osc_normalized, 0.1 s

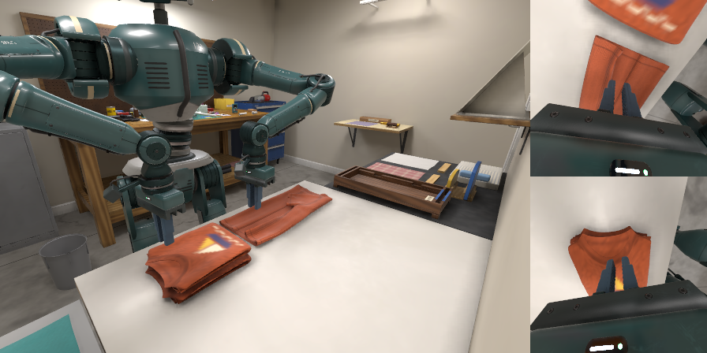R 336 -162 97, 1 0 -100, -98 -22 -1, 13. L 323 105 92, 0 1 -100, -97 -23 0, 14. Base. Camera 850 -313 430, -71 61 -35, 65 76 1

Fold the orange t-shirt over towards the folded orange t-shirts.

[-0.043, 0.057, 0.000, 0.000, -0.002, 0.095, 0.71, 0.034, -0.006, 0.000, 0.000, 0.001, 0.101, 0.71, 0.000, 0.000, 0.000]
